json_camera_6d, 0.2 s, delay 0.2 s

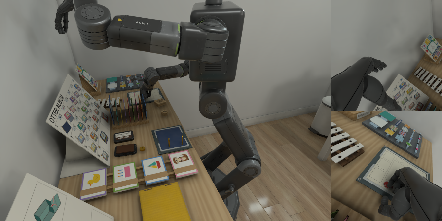R -143 -50 1227, -12 92 37, -29 -38 88, 13, tips 18 27 106, 18 66 106, 6 43 74, -10 40 66, -21 39 60. L -385 -346 851, 5 81 59, 98 8 -19, 96, tips 15 12 123, 21 -106 124, 4 -106 125, -13 -107 122, -28 -104 102. Base. Camera 1419, -5 -84 -54
{"right": {"position": [-0.143, -0.050, 1.227], "rotation": [-0.949, 0.007, -0.315, -0.294, -0.384, 0.875], "gripper": 0.013, "thumb": [0.018, 0.027, 0.106], "index": [0.018, 0.066, 0.106], "middle": [0.006, 0.043, 0.074], "ring": [-0.010, 0.040, 0.066], "little": [-0.021, 0.039, 0.060]}, "left": {"position": [-0.385, -0.346, 0.851], "rotation": [0.201, -0.581, 0.788, 0.979, 0.082, -0.189], "gripper": 0.096, "thumb": [0.015, 0.012, 0.123], "index": [0.021, -0.106, 0.124], "middle": [0.004, -0.106, 0.125], "ring": [-0.013, -0.107, 0.122], "little": [-0.028, -0.104, 0.102]}, "base": [0.000, 0.000, 0.000]}

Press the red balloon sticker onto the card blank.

{"right": {"position": [-0.145, -0.060, 1.226], "rotation": [-0.948, 0.011, -0.318, -0.299, -0.379, 0.876], "gripper": 0.014, "thumb": [0.018, 0.027, 0.106], "index": [0.017, 0.068, 0.109], "middle": [0.006, 0.043, 0.074], "ring": [-0.010, 0.040, 0.066], "little": [-0.021, 0.039, 0.060]}, "left": {"position": [-0.385, -0.346, 0.851], "rotation": [0.201, -0.581, 0.789, 0.978, 0.082, -0.189], "gripper": 0.096, "thumb": [0.015, 0.012, 0.123], "index": [0.021, -0.106, 0.124], "middle": [0.004, -0.106, 0.125], "ring": [-0.013, -0.107, 0.122], "little": [-0.028, -0.104, 0.102]}, "base": [0.000, 0.000, 0.000]}
